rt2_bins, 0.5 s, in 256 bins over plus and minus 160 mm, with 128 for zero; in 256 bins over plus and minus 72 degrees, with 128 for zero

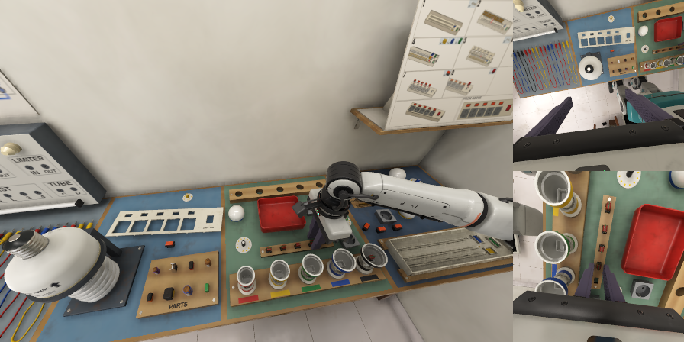R 376 -204 38, 0 0 -100, 100 5 0, 22. L 268 350 450, 0 0 -100, 0 -100 0, 128. Base. Head -6 43. Camera 152 -8 549, 73 -7 -68, -10 -99 0

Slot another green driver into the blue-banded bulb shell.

0 128 128 129 128 127 128 254 128 128 128 128 128 128 0 128 128 128 128 128
